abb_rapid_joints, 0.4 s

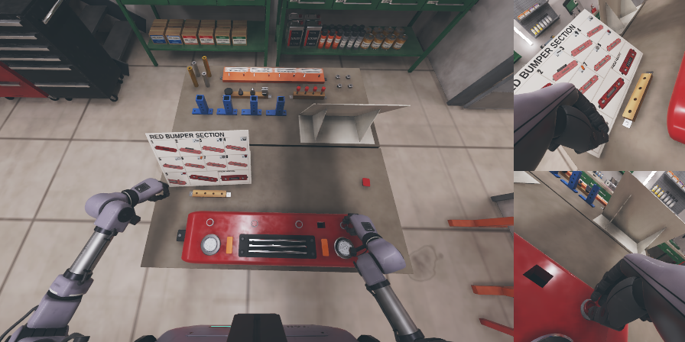R joints -44 33 118 6 -35 29, 271 -388 82, 3 0 -100, 100 -2 3, 8, tips 15 35 124, 21 57 125, 5 58 125, -11 40 66, -27 38 60. L joints -20 49 114 59 -50 -22, 390 390 142, 2 -1 -100, -82 58 -3, 0, tips 15 -42 124, 21 -52 125, 5 -52 125, -12 -41 60, -27 -39 55. Torso joints 668. Base. Head 0 69. Camera 216 0 875, 36 0 -93, 0 -100 0
T_ROB_R: MoveAbsJ [-43.7,33.2,118.3,6.3,-35.3,28.6], vmax, fine, tool0;
T_ROB_R: g_MoveTo 7.7;
T_ROB_R: Set_thumb [15.1,34.9,124.5];
T_ROB_R: Set_index [21.3,57.4,125.4];
T_ROB_R: Set_middle [5.0,57.7,125.5];
T_ROB_R: Set_ring [-11.3,40.2,65.8];
T_ROB_R: Set_little [-27.0,37.6,59.7];
T_ROB_L: MoveAbsJ [-19.8,48.9,114.4,58.8,-50.5,-22.4], vmax, fine, tool0;
T_ROB_L: g_MoveTo 0.0;
T_ROB_L: Set_thumb [14.8,-41.9,124.2];
T_ROB_L: Set_index [20.9,-52.2,125.5];
T_ROB_L: Set_middle [5.0,-52.5,124.8];
T_ROB_L: Set_ring [-11.5,-41.0,60.4];
T_ROB_L: Set_little [-27.3,-38.6,54.7];
Set_torso [667.7];
Set_base [0.0,0.0,0.0];
Set_head [-0.1,68.8];

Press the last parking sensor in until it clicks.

T_ROB_R: MoveAbsJ [-42.5,31.1,116.4,7.1,-34.7,25.7], vmax, fine, tool0;
T_ROB_R: g_MoveTo 0.0;
T_ROB_R: Set_thumb [15.1,40.4,124.0];
T_ROB_R: Set_index [21.1,50.7,125.1];
T_ROB_R: Set_middle [5.0,51.4,125.0];
T_ROB_R: Set_ring [-11.3,40.2,66.8];
T_ROB_R: Set_little [-27.0,37.6,60.2];
T_ROB_L: MoveAbsJ [-19.8,49.0,114.4,58.8,-50.4,-22.3], vmax, fine, tool0;
T_ROB_L: Set_thumb [15.1,-44.8,123.2];
T_ROB_L: Set_index [20.9,-49.1,124.4];
T_ROB_L: Set_middle [5.0,-52.1,124.6];
T_ROB_L: Set_ring [-11.4,-41.1,60.2];
T_ROB_L: Set_little [-27.1,-38.7,54.7];
Set_base [-0.1,-0.2,0.0];
